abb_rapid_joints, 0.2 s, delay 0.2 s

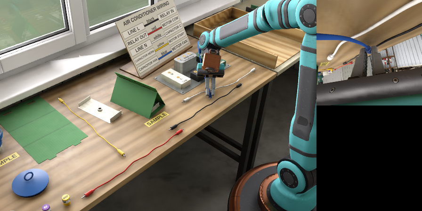R joints 21 5 123 27 95 -152, 495 -54 24, -41 64 -66, -84 -54 0, 10. Base. Camera -52 1072 885, 47 -65 -60, -81 -58 0
MoveAbsJ [20.5,4.6,122.6,27.0,94.6,-151.7], vmax, fine, tool0;
g_MoveTo 10.1;
Set_base [0.0,0.0,0.0];

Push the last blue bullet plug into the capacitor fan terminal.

MoveAbsJ [19.6,-2.9,115.4,21.6,94.3,-142.9], vmax, fine, tool0;
g_MoveTo 0.0;
Set_base [0.1,-0.1,0.0];
